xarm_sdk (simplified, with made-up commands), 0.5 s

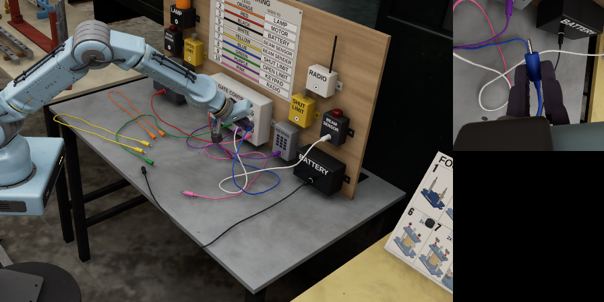R 776 56 188, 73 16 -67, 66 -43 61, 12. Base. Camera 623 -1336 1004, 6 84 -55, 100 -4 5
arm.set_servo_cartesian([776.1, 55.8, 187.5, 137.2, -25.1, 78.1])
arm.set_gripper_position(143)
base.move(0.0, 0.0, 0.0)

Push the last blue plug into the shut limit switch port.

arm.set_servo_cartesian([829.2, 51.2, 218.3, 125.5, -20.3, 70.6])
arm.set_gripper_position(0)
base.move(-0.1, 0.0, 0.0)
